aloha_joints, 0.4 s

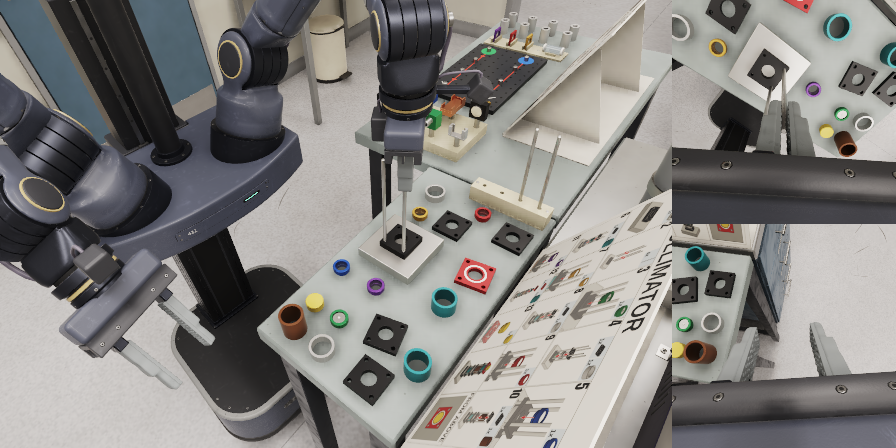R joints -16 14 -23 117 22 13 129, 510 -216 177, 60 22 -77, 35 -94 0, 48. L joints 8 34 32 84 -37 77 -110, 505 158 197, 0 0 -100, 60 -80 0, 5. Torso joints 584. Base. Camera 834 -220 630, -56 41 -72, 67 74 -9
[0.139, 0.592, 0.562, 1.472, -0.650, 1.349, -1.923, 0.05, -0.277, 0.242, -0.395, 2.046, 0.381, 0.232, 2.248, 0.43, 0.584, 0.000, 0.000, 0.000]

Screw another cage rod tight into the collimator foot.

[0.191, 0.614, 0.648, 1.470, -0.694, 1.373, -2.380, 0.08, -0.278, 0.241, -0.396, 2.047, 0.380, 0.232, 2.249, 0.43, 0.584, 0.000, 0.000, 0.000]
